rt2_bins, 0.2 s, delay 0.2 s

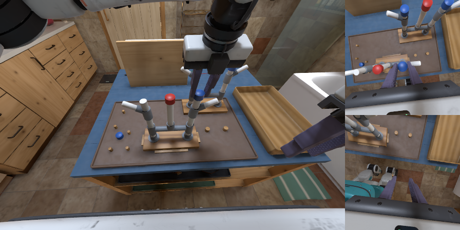R 241 -288 304, 0 0 -100, 2 -100 0, 45. L 440 -99 306, 26 0 -97, 2 -100 0, 34. Base. Head -2 50. Camera 147 -3 544, 64 -2 -77, -3 -100 0

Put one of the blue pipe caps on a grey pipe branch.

0 128 128 128 128 128 128 166 128 131 124 128 128 128 255 128 128 128 128 128
